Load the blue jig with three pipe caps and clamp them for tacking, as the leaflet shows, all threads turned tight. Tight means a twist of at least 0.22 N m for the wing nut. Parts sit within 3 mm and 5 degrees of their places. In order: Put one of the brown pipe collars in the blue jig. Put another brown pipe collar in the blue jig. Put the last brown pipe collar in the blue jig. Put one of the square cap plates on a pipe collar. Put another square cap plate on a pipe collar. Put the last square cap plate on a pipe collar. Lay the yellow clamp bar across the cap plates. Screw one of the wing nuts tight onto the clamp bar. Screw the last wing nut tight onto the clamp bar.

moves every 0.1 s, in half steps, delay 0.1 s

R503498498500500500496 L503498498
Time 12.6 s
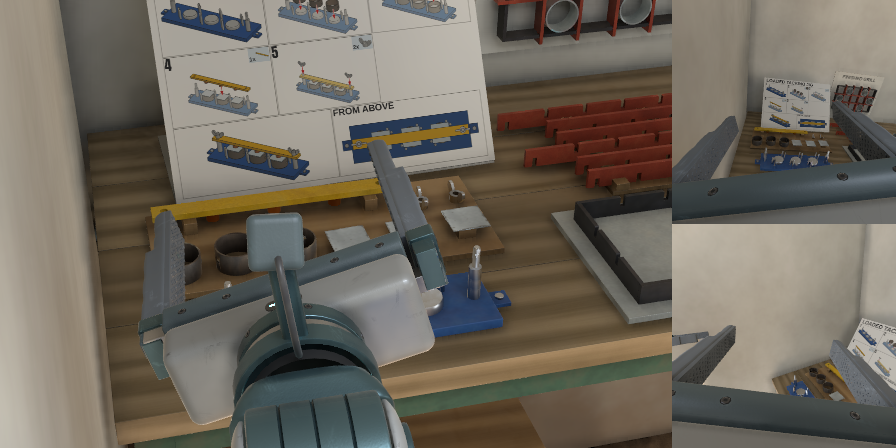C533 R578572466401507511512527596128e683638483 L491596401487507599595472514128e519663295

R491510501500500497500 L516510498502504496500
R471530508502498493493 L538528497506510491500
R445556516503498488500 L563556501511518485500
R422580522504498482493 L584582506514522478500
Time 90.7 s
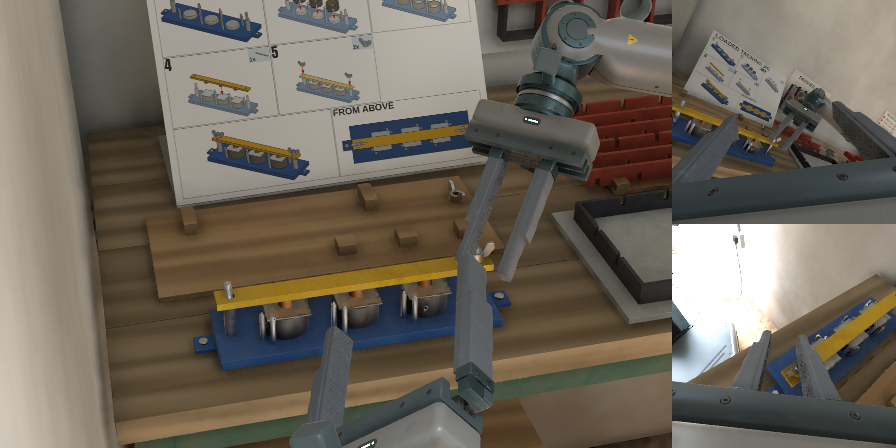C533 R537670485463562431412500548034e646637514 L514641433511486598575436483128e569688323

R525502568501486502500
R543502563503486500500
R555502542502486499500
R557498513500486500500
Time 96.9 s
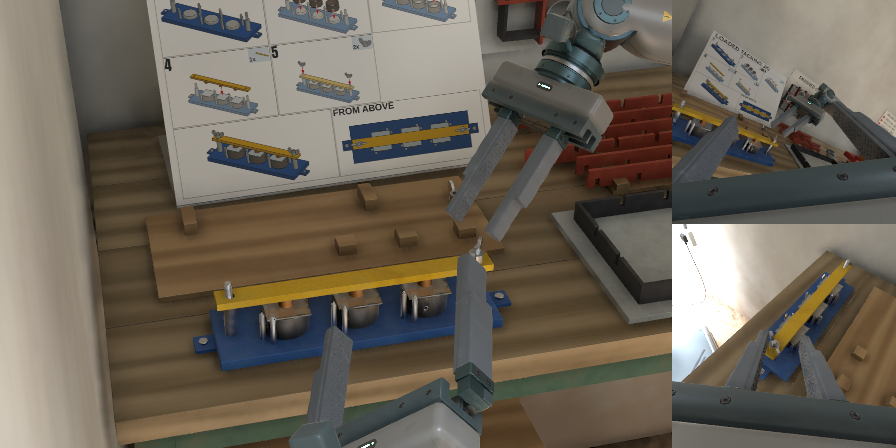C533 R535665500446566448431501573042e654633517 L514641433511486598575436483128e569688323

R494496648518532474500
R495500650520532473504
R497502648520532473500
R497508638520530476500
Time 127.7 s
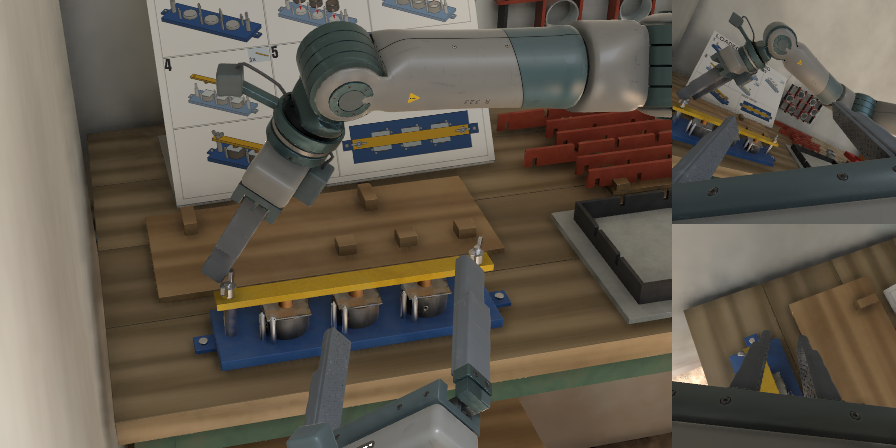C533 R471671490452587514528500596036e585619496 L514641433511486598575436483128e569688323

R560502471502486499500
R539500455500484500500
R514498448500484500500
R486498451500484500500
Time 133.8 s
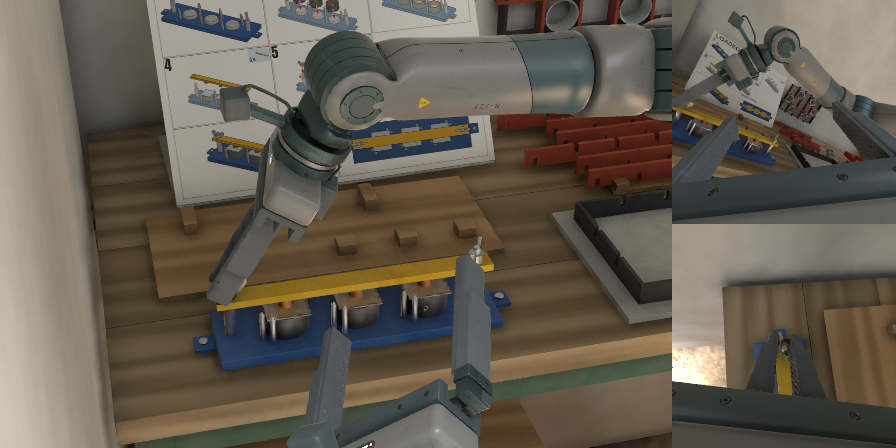C533 R470672479450587502503499600016e586620496 L514641433511486598575436483128e569688323

hold
hold
hold
hold
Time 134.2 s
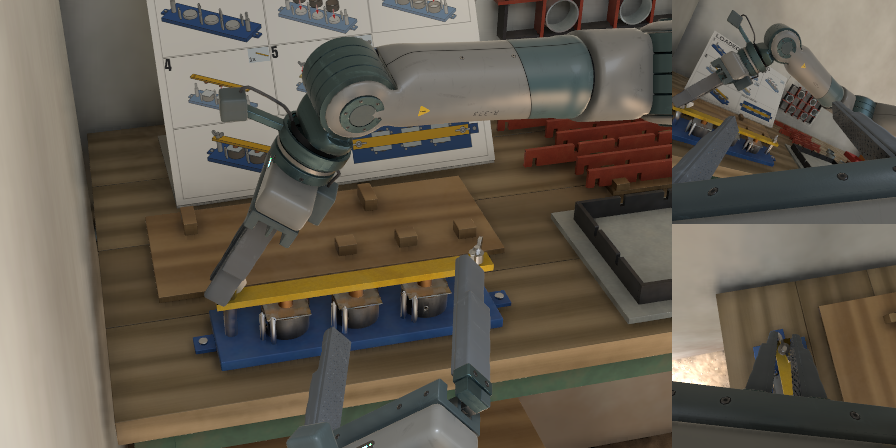C533 R470672479450587506511500599017e586620495 L514641433511486598575436483128e569688323

R504498502500504500517
hold
hold
R502496499
R500484497
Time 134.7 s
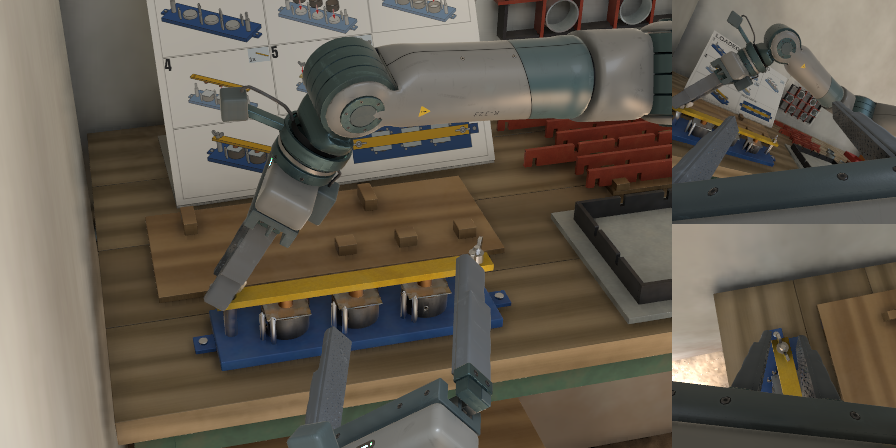C533 R470673480451587507513500599034e586620495 L514641433511486598575436483128e569688323

R502462499
R510434500500500503515
R524408502499500508500
R544396505497500517527
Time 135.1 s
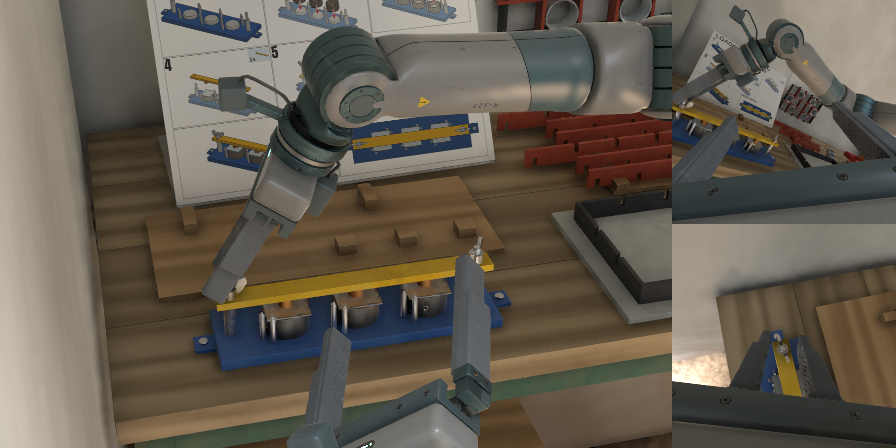C533 R470668479450587507513500599049e586618496 L514641433511486598575436483128e569688323

R564394510496500525500
R570406511496500528514
R566424509496500525500
R548448505496500518500
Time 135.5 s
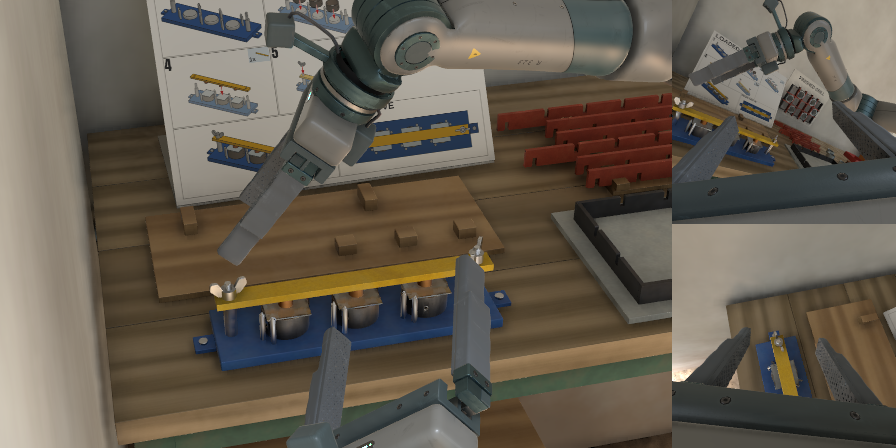C533 R478653481441581506513502599090e595616505 L514641433511486598575436483128e569688323

R528470502
R513486501
hold
hold
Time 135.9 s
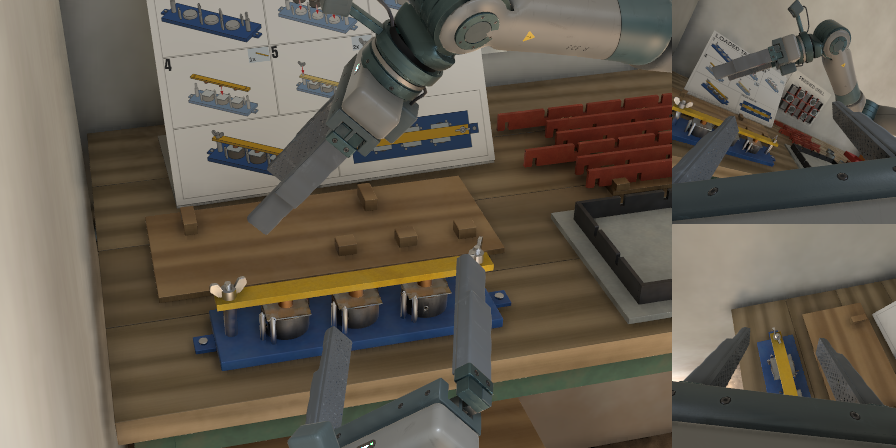C533 R484647481435576505513505599090e603617510 L514641433511486598575436483128e569688323

hold
hold
hold
hold
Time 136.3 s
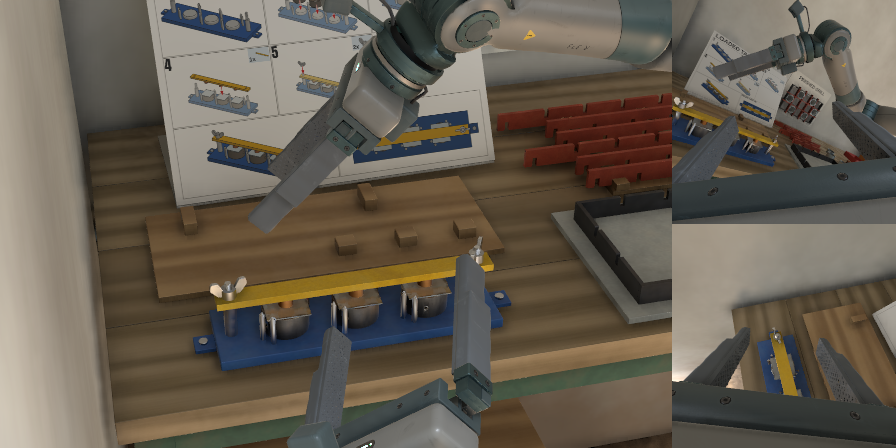C533 R484646481435576504513505599090e603617510 L514641433511486598575436483128e569688323

hold
hold
hold
hold
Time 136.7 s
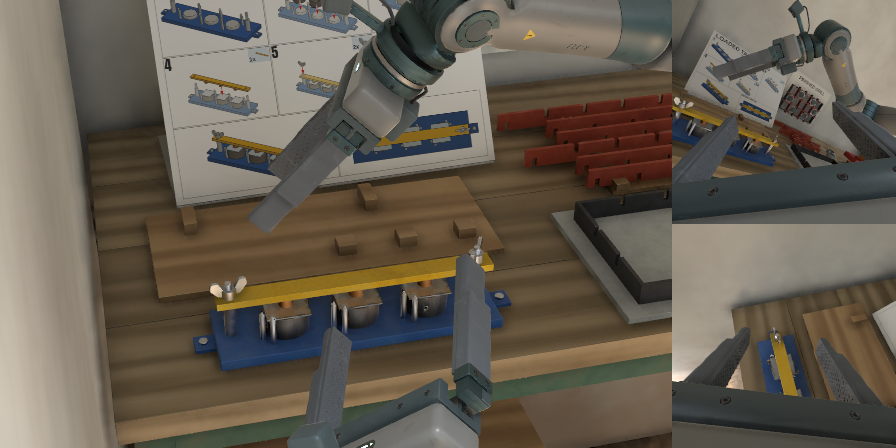C533 R484646481435576504513505599090e603617510 L514641433511486598575436483128e569688323

done
